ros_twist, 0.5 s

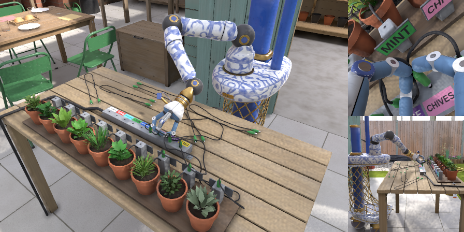R 636 -64 80, 88 -12 -47, -48 -35 -81, 4, tips 0 0 133, 14 9 133, -11 7 131. Base. Camera 1229 480 736, -64 -49 -58, -60 80 -1

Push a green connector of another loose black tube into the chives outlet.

twist: {linear: {x: 0.004, y: 0.004, z: -0.018}, angular: {x: 0.00, y: 0.00, z: 0.00}}
gripper: {position: 0.001}
thumb: {thumb_x: 0.000, thumb_y: 0.000, thumb_z: 0.000}
index: {index_x: 0.000, index_y: 0.000, index_z: 0.000}
middle: {middle_x: 0.000, middle_y: 0.000, middle_z: 0.000}
cmd_vel: {linear: {x: 0.000, y: 0.000}, angular: {z: 0.000}}
